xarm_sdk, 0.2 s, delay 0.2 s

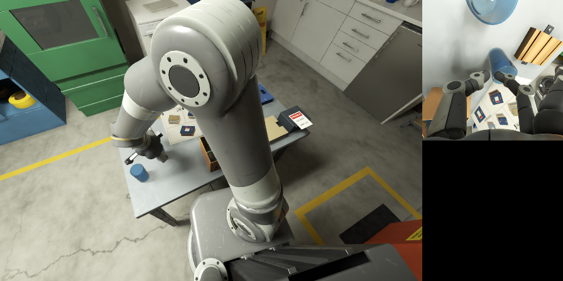R 422 277 100, 28 -11 -95, 85 49 20, 8, tips 0 -18 176, 30 124 157, 0 14 178, -30 124 157. Base. Camera 7 140 773, 52 -13 -84, -24 -97 0
arm.set_servo_cartesian([422.1, 277.5, 99.7, 168.3, 13.6, 116.9])
arm.set_gripper_position(44)
arm.move_thumb(0.0, -17.6, 175.6)
arm.move_index(30.3, 124.4, 156.8)
arm.move_middle(0.0, 13.5, 178.4)
arm.move_ring(-30.3, 124.4, 157.0)
base.move(0.0, 0.0, 0.0)

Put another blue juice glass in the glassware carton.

arm.set_gripper_position(0)
arm.move_thumb(0.0, -11.5, 175.6)
arm.move_index(30.3, 124.5, 156.7)
arm.move_middle(0.0, 11.6, 177.9)
arm.move_ring(-30.3, 124.4, 156.9)
